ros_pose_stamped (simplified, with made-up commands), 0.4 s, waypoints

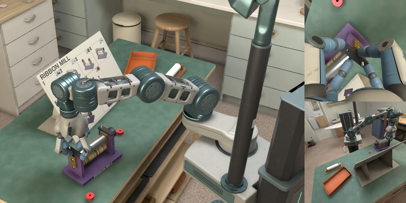R 357 512 123, 0 0 -100, 99 16 0, 62, tips 0 -41 156, 20 0 151, 0 41 157, -21 0 151. Base. Camera -579 1028 1090, 59 -55 -59, -67 -74 2
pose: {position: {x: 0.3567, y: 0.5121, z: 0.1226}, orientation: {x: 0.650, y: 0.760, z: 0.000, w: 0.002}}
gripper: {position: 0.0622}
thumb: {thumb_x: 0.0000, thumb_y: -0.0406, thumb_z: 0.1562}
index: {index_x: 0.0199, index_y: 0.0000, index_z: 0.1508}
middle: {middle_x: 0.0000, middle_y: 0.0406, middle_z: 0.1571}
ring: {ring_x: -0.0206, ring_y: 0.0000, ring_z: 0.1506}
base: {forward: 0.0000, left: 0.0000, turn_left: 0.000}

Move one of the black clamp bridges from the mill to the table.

pose: {position: {x: 0.3223, y: 0.5198, z: 0.1530}, orientation: {x: 0.650, y: 0.760, z: 0.000, w: 0.002}}
gripper: {position: 0.0476}
thumb: {thumb_x: 0.0000, thumb_y: -0.0267, thumb_z: 0.1524}
index: {index_x: 0.0195, index_y: 0.0000, index_z: 0.1505}
middle: {middle_x: 0.0000, middle_y: 0.0183, middle_z: 0.1496}
ring: {ring_x: -0.0205, ring_y: 0.0000, ring_z: 0.1502}
